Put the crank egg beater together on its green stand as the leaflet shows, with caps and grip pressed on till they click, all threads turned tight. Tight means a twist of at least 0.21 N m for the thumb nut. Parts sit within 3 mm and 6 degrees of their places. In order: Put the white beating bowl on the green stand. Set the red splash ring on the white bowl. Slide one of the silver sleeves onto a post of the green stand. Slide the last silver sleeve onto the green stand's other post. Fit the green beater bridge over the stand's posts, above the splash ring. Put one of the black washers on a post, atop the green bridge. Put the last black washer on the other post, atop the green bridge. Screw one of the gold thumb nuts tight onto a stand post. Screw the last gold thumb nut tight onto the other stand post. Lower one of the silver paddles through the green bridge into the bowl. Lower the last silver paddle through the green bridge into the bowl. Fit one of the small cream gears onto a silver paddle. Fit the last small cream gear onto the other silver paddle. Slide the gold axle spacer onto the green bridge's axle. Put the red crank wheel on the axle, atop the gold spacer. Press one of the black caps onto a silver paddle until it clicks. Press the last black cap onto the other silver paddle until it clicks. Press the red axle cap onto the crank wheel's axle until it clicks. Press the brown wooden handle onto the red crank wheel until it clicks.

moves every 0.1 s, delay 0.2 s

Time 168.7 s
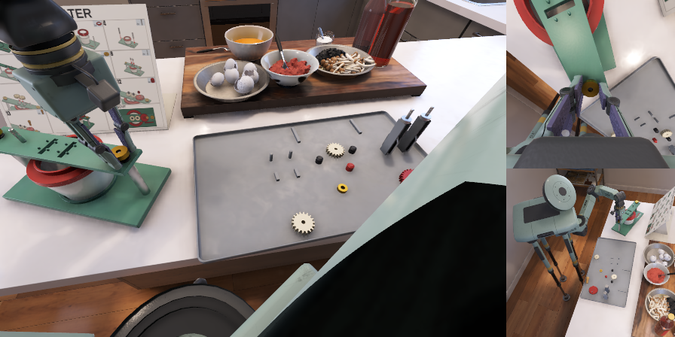C550 R442567317500600500569500572027e407540241 E460550

R499499500500557501500e499502502
R499498500500557500500e495512510
R500498501500554500500
R500498501500534500500
R500498501500513500500
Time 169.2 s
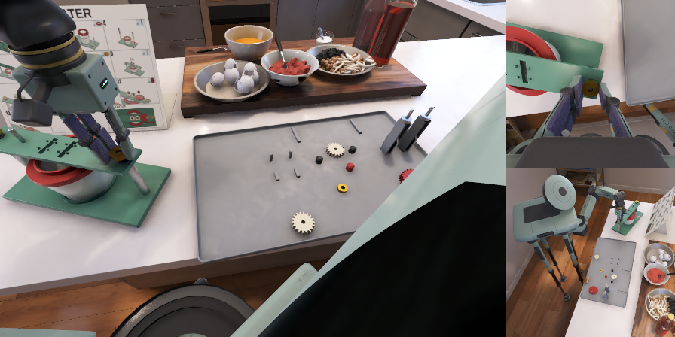C550 R442567317500600500598500480027e405545245 E460550

hold
hold
R500499501500499500511
R500499501500496500500
R500499501500477500500e505485489
